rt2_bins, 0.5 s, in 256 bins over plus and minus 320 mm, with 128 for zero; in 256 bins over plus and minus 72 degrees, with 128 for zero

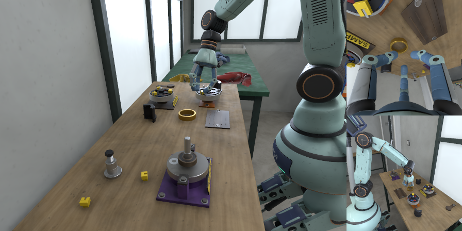R 334 -131 113, 23 31 -92, -19 94 27, 34, tips 0 -24 146, 21 13 146, -23 13 147. Base. Camera 415 666 388, 3 -90 -44, -100 -2 -3

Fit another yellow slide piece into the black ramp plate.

0 128 128 128 128 128 128 194 128 128 128 128 128 128 128 128 128 134 160 128
